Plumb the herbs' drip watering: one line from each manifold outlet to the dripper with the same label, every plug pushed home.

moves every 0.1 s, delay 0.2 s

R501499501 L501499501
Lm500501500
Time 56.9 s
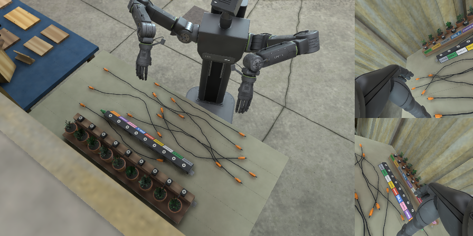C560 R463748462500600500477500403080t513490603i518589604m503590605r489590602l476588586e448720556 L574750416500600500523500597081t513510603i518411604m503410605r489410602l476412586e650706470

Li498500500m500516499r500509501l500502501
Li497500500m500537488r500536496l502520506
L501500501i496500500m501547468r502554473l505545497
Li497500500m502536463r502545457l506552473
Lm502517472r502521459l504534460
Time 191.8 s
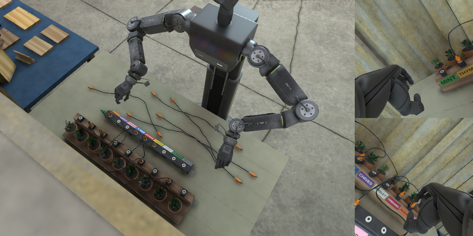C560 R425779437468590470447457427015t515520591i514559592m506537562r492534555l482532550e444743543 L548778349479591464533542585015t515480590i514441592m506463562r492466555l482468550e639731394

R499499502
hold
hold
B497498500
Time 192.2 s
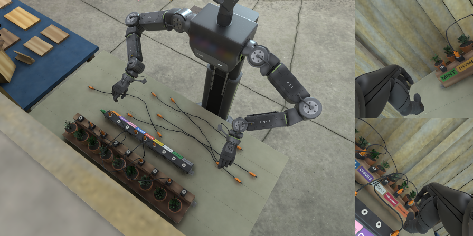C560 R423778438468590472449458425015t515520591i514559592m506537562r492534555l482532550e443741544 L550778349481591464536541584015t515480590i514441592m506463562r492466555l482468550e640730394

B489494500
B477487499
B466481499
B456475499
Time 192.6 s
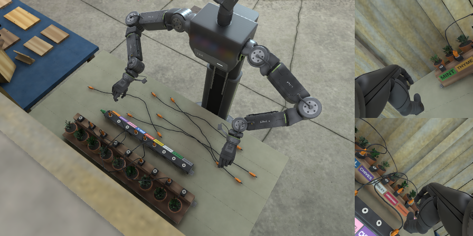C560 R424779442468590472449459425015t515520591i514559592m506537562r492534555l482532550e444741549 L550779352481592465536540584015t515480590i514441592m506463562r492466555l482468550e641730399

B449471498
B444468498
B443468498
B446469499
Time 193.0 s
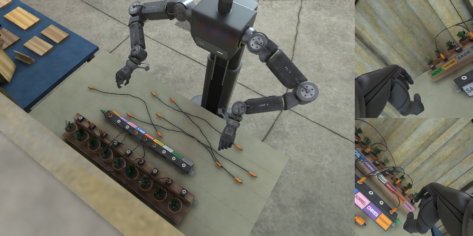C560 R426778468467590472449458425015t515520591i514559592m506537562r492534555l482532550e446741573 L552778377481591464536541584015t515480590i514441592m506463562r492466555l482468550e643730422

B451472498
B458476499
B467482499
B479488500
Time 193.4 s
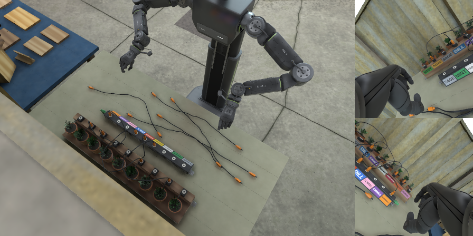C560 R428778492467590472448458425015t515520591i514559592m506537562r492534555l482532550e449741597 L554777402481591464537541584015t515480590i514441592m506463562r492466555l482468550e645730445

hold
hold
hold
hold
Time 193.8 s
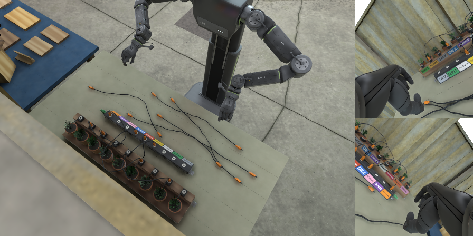C560 R429778499467590472449458425015t515520591i514559592m506537562r492534555l482532550e450741603 L555777408480591464536541584015t515480590i514441592m506463562r492466555l482468550e645730452

hold
hold
R501499503
hold
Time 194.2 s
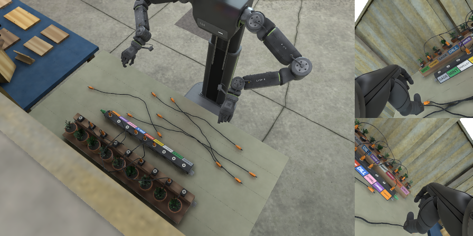C560 R429778498467590472449458425015t515520591i514559592m506537562r492534555l482532550e450741603 L555778407480591464536541584015t515480590i514441592m506463562r492466555l482468550e646730451

hold
hold
hold
hold
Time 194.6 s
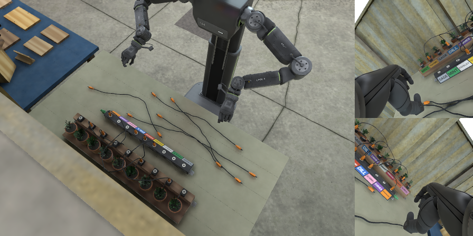C560 R429778498467590472448458425015t515520591i514559592m506537562r492534555l482532550e450741603 L554778407481591464537541584015t515480590i514441592m506463562r492466555l482468550e645730451

R502501492502498502500 L501505493499502497500
R503503480505496504500 L500512484499503493500
R505506467509493507500 L500521473498506487500
R507507460511491509500 L500526467497507484500
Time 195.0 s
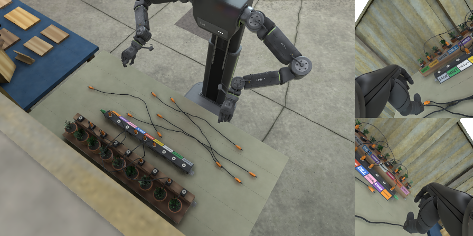C560 R429779496466590473451459423015t515520591i514559592m506537562r492534555l482532550e450743600 L555779405483592464539540583015t515480590i514441592m506463562r492466555l482468550e645730451

R508507457513489510500 L500527465496508482500
R508506458513489510500 L500527466496509481500
R508506460513489510500 L500526468496509481500
R508507461513489510500 L500526469496509481500
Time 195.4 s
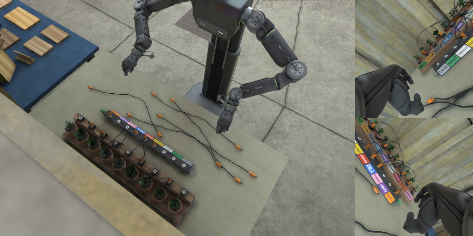C560 R431781482459590482464466413015t515520591i514559592m506537562r492534555l482532550e449752585 L555789393498592462554533577015t515480590i514441592m506463562r492466555l482468550e639734448

R508507462513489510500 L500526470496509481500
R507507462513489511500 L500527471496509481500
R507508461513489511500 L500528471496509481500
R507508461513489510500 L500530472496509481500
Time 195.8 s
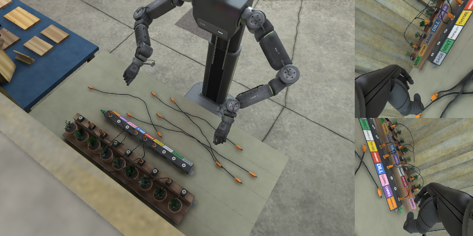C560 R433784468450586491479477405015t515520591i514559592m506537562r492534555l482532550e450754569 L555798382514589457568523570015t515480590i514441592m506463562r492466555l482468550e631738445

R507509459513489510500 L500531472496509481500e465510491
R507509459512489510500 L500534473496508482500e462511492
R507510461511490509500 L500533476496507483500
R507509466509492508500 L500532481497506486500
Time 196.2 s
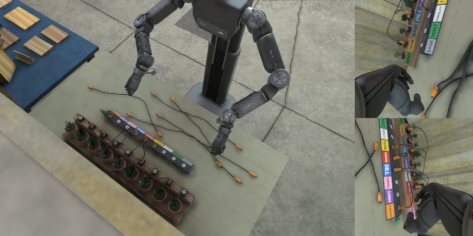C560 R435787454441581497493491401015t515520591i514559592m506537562r492534555l482532550e453754553 L556809372529582451579509561015t515480590i514441592m506463562r492466555l482468550e620741442

R505508474506495505500 L500526488498504491500
R504507482 L500520494
R502504491 L500512499499501499500
R502502497
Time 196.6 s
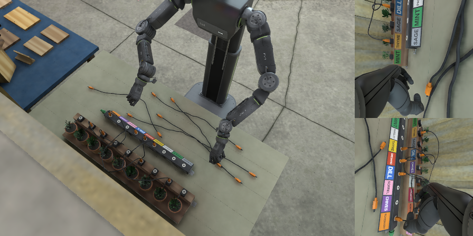C560 R436790444436576500501500400015t515520591i514559592m506537562r492534555l482532550e457753542 L556819366536577447582500557015t515480590i514441592m506463562r492466555l482468550e610746442

hold
L500499501
hold
hold
L502502500501501498500
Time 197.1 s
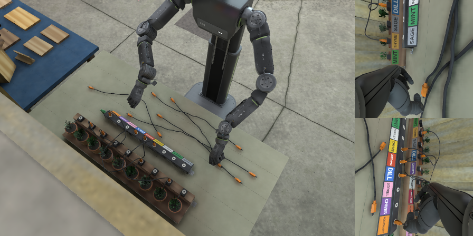C560 R437791443436576499501500400015t515520591i514559592m506537562r492534555l482532550e457753541 L556820366536577447583500556015t515480590i514441592m506463562r492466555l482468550e609747442

L503506500502502496500
L504511499503503494500
L503513499504503494500
L502513499
